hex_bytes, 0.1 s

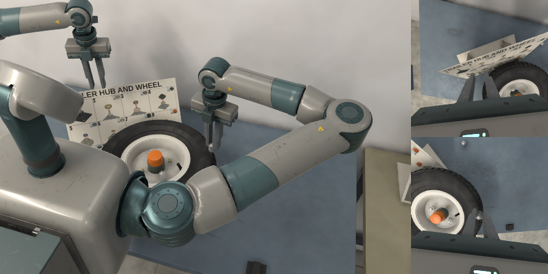R 29 815 759, 0 100 -1, 87 -1 -50, 18. L -363 764 985, 0 100 0, 100 0 6, 27. Base. Camera 1086, 0 72 69, 100 -1 0

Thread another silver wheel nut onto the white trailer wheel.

7E56D28247FD801793FFF800800800800800800CAD800800800
